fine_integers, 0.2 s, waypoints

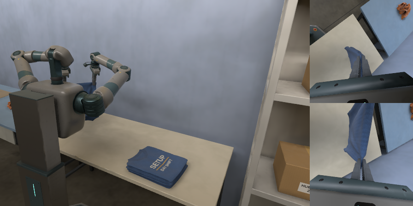R 625 214 1222, 20 29 -93, 53 77 36, 7. L 428 349 1223, 21 30 -93, 53 77 36, 7. Base. Camera -797 -962 1664, 88 36 -32, 40 -92 5
62530,21382,122161,8853,28571,5253,730,42807,34941,122254,8861,28493,5366,687,0,0,0

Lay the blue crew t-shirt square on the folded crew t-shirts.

63199,24041,122226,6701,29148,5997,560,41621,34596,122229,6764,29181,6020,505,5,4,1
